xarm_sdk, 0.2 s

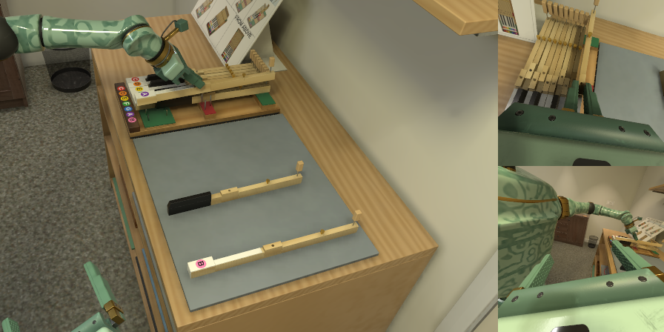R 396 -62 241, -41 91 -7, 83 41 38, 110. L 616 625 117, 69 19 -70, 26 -97 0, 11. Base. Camera 552 -406 814, 16 71 -69, 99 -12 10
right.set_servo_cartesian([395.5, -61.5, 240.8, 100.5, -67.0, -165.4])
right.set_gripper_position(850)
left.set_servo_cartesian([615.8, 624.7, 116.9, -180.0, -45.8, 15.1])
left.set_gripper_position(86)
base.move(0.0, 0.0, 0.0)

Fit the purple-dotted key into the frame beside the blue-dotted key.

right.set_servo_cartesian([395.7, -61.8, 240.7, 100.5, -67.0, -165.3])
left.set_servo_cartesian([614.4, 626.7, 113.1, -180.0, -46.3, 15.6])
left.set_gripper_position(2)
base.move(0.1, 0.0, 0.0)
